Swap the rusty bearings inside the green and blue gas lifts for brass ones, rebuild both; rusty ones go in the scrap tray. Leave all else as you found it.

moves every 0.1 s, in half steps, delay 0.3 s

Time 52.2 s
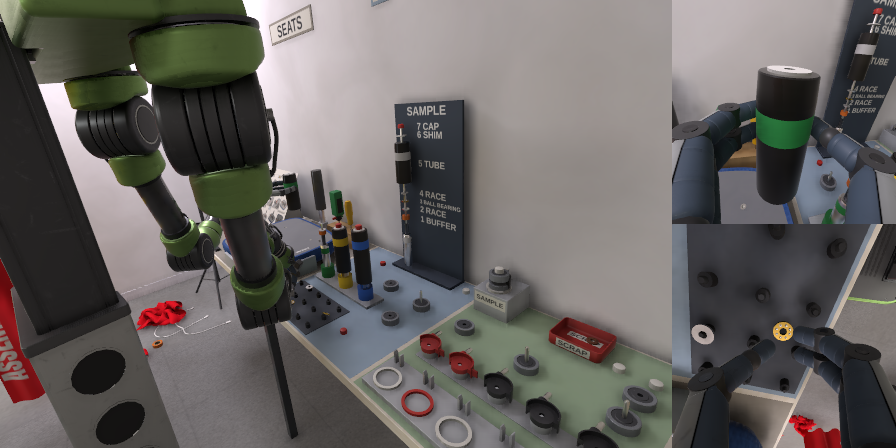C520 R445644497500600500443500418016t500483645i512517646m488516646e453589398 L450574563593500536536500407041t500529645i512471646m488471646e387591474

Rm500501500
hold
R500498498
hold
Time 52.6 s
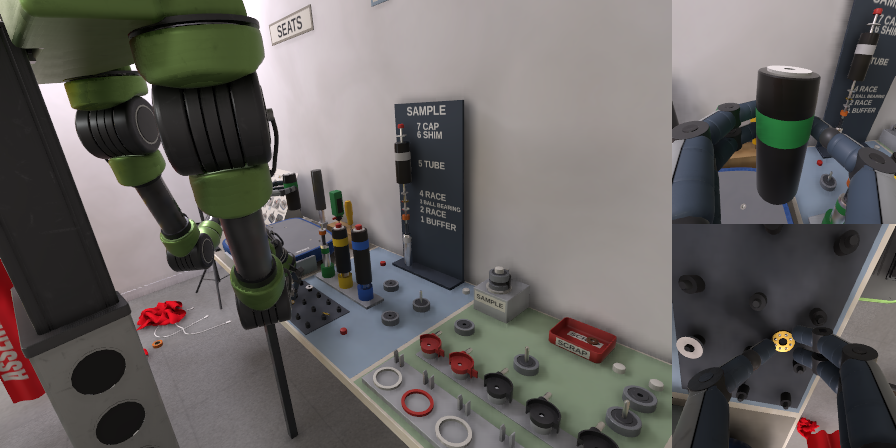C520 R445648496500600500442500418015t500483645i512516647m488516646e453589398 L450574563593500536536500407041t500529645i512471646m488471646e387591474

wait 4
R503498496t500504500i500494499m500496500
hold
Rt500504500i500495500m500495500
R500498498t500504500i500496500m500495500
Rt500504500i500496500m500495500
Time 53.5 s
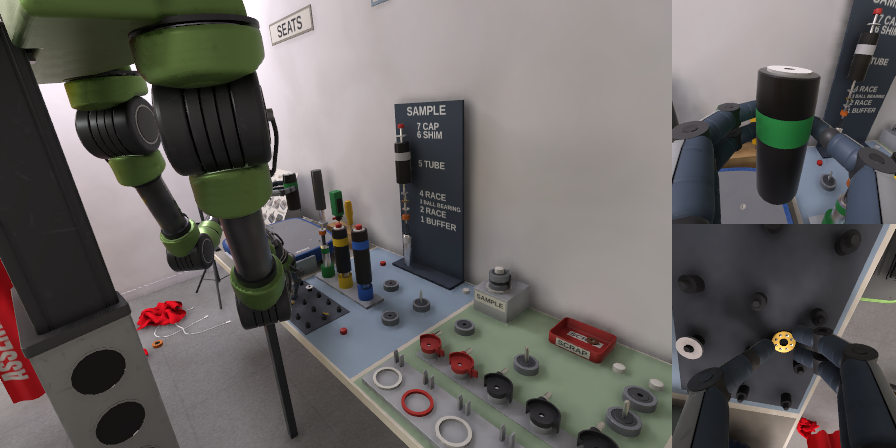C520 R445649497500600500442500418015t500483645i512516647m488516646e453589398 L450574563593500536536500407041t500529645i512471646m488471646e387591474

Rt500504500i500495500m500501500
Rt500501500i500499500m500499500
Rt500504498i500496498m500496498
Rt500508496i500493496m500492497
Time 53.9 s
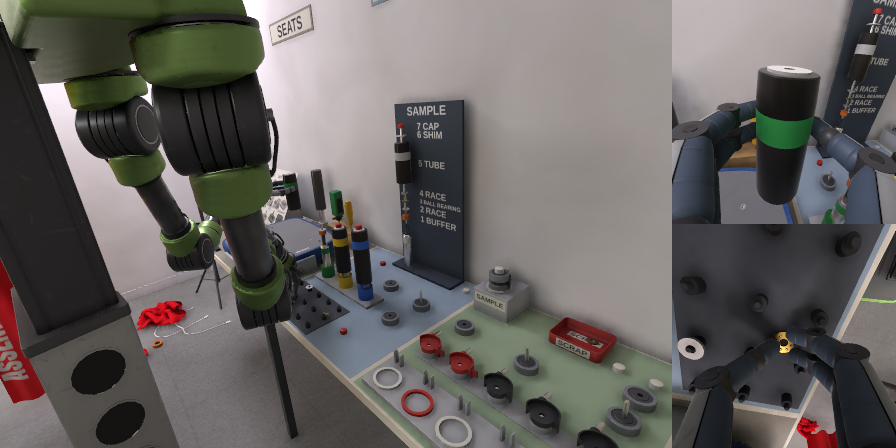C520 R445649497500600500442500418005t500488645i512510647m488511647e453589398 L450574563593500536536500407041t500529645i512471646m488471646e387591474

Rt500510495i500491496m500490496
hold
hold
R501496496
R500494498
